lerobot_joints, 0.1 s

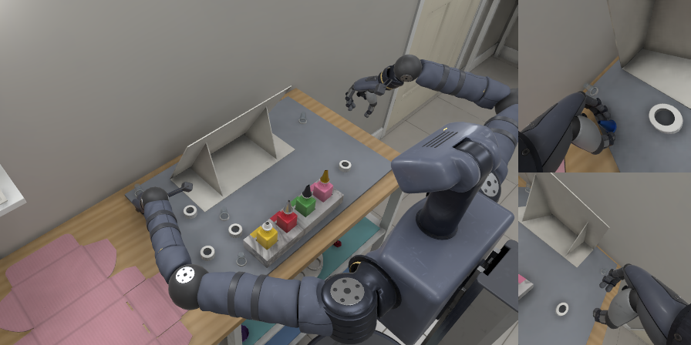R joints 125 80 -107 117 83 -71 34, 490 -351 1112, 1 0 -100, 100 10 1, 40, tips 14 19 124, 24 74 125, 6 74 125, -10 40 66, -21 39 59. L joints 77 37 -86 58 74 -44 15, 732 287 889, 0 0 -100, -99 17 0, 27, tips 15 -26 124, 24 -68 125, 6 -68 125, -10 -40 66, -21 -39 59. Torso joints 697. Base. Camera -85 600 1985, 50 -45 -74, -67 -74 1
{"right_j1.pos": 124.7, "right_j2.pos": 80.0, "right_j3.pos": -107.2, "right_j4.pos": 117.4, "right_j5.pos": 83.1, "right_j6.pos": -70.6, "right_j7.pos": 33.6, "right_grip.pos": 41, "right_thumb_x.pos": 14.5, "right_thumb_y.pos": 19.4, "right_thumb_z.pos": 124.5, "right_index_x.pos": 23.7, "right_index_y.pos": 74.0, "right_index_z.pos": 125.4, "right_middle_x.pos": 6.1, "right_middle_y.pos": 74.2, "right_middle_z.pos": 125.0, "right_ring_x.pos": -10.0, "right_ring_y.pos": 40.1, "right_ring_z.pos": 66.3, "right_little_x.pos": -21.1, "right_little_y.pos": 38.9, "right_little_z.pos": 59.4, "left_j1.pos": 76.7, "left_j2.pos": 37.3, "left_j3.pos": -86.2, "left_j4.pos": 57.6, "left_j5.pos": 74.2, "left_j6.pos": -44.4, "left_j7.pos": 15.1, "left_grip.pos": 28, "left_thumb_x.pos": 15.3, "left_thumb_y.pos": -25.8, "left_thumb_z.pos": 123.9, "left_index_x.pos": 23.5, "left_index_y.pos": -67.7, "left_index_z.pos": 125.3, "left_middle_x.pos": 6.2, "left_middle_y.pos": -68.4, "left_middle_z.pos": 125.1, "left_ring_x.pos": -9.7, "left_ring_y.pos": -40.2, "left_ring_z.pos": 65.8, "left_little_x.pos": -21.4, "left_little_y.pos": -39.0, "left_little_z.pos": 59.2, "t1.pos": 697.4, "forward.pos": 0.0, "left.pos": 0.0, "turn_left.pos": 0.0}

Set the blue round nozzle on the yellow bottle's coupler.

{"right_j1.pos": 124.7, "right_j2.pos": 80.0, "right_j3.pos": -107.2, "right_j4.pos": 117.4, "right_j5.pos": 83.1, "right_j6.pos": -70.6, "right_j7.pos": 33.6, "right_grip.pos": 41, "right_thumb_x.pos": 14.6, "right_thumb_y.pos": 19.4, "right_thumb_z.pos": 124.5, "right_index_x.pos": 23.7, "right_index_y.pos": 74.1, "right_index_z.pos": 125.4, "right_middle_x.pos": 6.1, "right_middle_y.pos": 74.3, "right_middle_z.pos": 124.9, "right_ring_x.pos": -10.0, "right_ring_y.pos": 40.1, "right_ring_z.pos": 66.3, "right_little_x.pos": -20.7, "right_little_y.pos": 38.9, "right_little_z.pos": 59.6, "left_j1.pos": 76.7, "left_j2.pos": 37.2, "left_j3.pos": -86.2, "left_j4.pos": 57.6, "left_j5.pos": 74.2, "left_j6.pos": -44.4, "left_j7.pos": 15.1, "left_grip.pos": 21, "left_thumb_x.pos": 15.2, "left_thumb_y.pos": -28.2, "left_thumb_z.pos": 123.9, "left_index_x.pos": 23.5, "left_index_y.pos": -62.7, "left_index_z.pos": 125.3, "left_middle_x.pos": 6.2, "left_middle_y.pos": -63.4, "left_middle_z.pos": 125.1, "left_ring_x.pos": -9.8, "left_ring_y.pos": -40.5, "left_ring_z.pos": 66.2, "left_little_x.pos": -21.2, "left_little_y.pos": -39.0, "left_little_z.pos": 59.1, "t1.pos": 697.4, "forward.pos": 0.0, "left.pos": 0.0, "turn_left.pos": 0.0}
